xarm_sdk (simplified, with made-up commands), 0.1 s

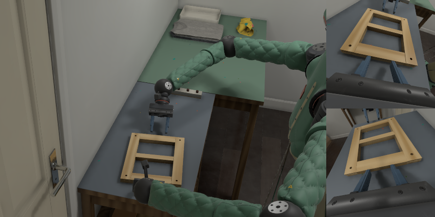R 733 35 32, -12 79 -60, 99 15 0, 56. L 684 377 33, 12 -79 -61, -99 -15 -1, 56. Camera 434 1501 1156, 16 -81 -56, -97 -23 6
right.set_servo_cartesian([733.0, 34.9, 32.4, -179.7, -53.4, 98.2])
right.set_gripper_position(430)
left.set_servo_cartesian([683.6, 377.4, 32.8, -179.5, -52.7, -81.8])
left.set_gripper_position(430)

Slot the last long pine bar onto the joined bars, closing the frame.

right.set_servo_cartesian([732.6, 39.1, 17.7, -179.8, -53.4, 98.1])
left.set_servo_cartesian([685.0, 372.5, 19.1, -179.5, -52.7, -81.9])
